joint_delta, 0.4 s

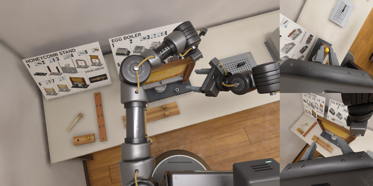R joints 105 18 -83 122 -61 -13 136, 477 51 467, 35 60 -72, 86 -50 0, 70. L joints 100 8 -100 69 -64 11 95, 652 16 344, 18 -30 -94, -86 -50 -1, 16. Torso joints 855. Base. Camera 146 231 1284, 32 4 -95, 0 -100 -5

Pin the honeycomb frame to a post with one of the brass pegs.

R499500500498501501497500 L489498496494507494495484
